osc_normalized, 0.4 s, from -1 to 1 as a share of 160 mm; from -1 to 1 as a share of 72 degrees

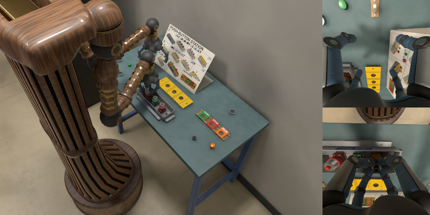R 422 -84 72, 0 1 -100, 76 65 0, 23, tips 0 -21 178, 22 0 178, -1 22 179, -21 0 178. L 617 90 109, 0 0 -100, 77 64 0, 152, tips 0 86 179, 86 0 179, 0 -86 179, -86 0 179. Base. Camera -374 -1039 1458, 43 45 -78, 73 -68 1

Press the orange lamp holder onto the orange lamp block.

[0.001, -0.001, -0.052, 0.000, 0.000, 0.000, 0.91, 0.000, 0.000, 0.000, 0.000, 0.000, 0.000, 0.000, 0.000, 0.000, 0.000, 0.000, 0.000, 0.000, 0.000, 0.000, 0.000, 0.000, 0.000, -0.56, 0.000, 0.000, 0.000, 0.000, 0.000, 0.000, 0.000, 0.000, 0.000, 0.000, 0.000, 0.000, 0.000, 0.000, 0.000]
